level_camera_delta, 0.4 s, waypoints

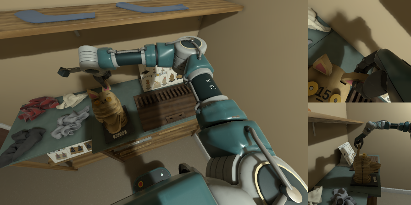R -266 389 406, 1 100 0, -43 0 90, 10, tips 15 34 124, 23 60 125, 7 59 125, -10 43 56, -22 42 50. Base. Head -20 53. Camera 715, 0 80 59, 100 0 0

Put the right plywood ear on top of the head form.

R499506499501499501490t502523491i498488496m498488495r500500500l501499501 B500500500 E500500
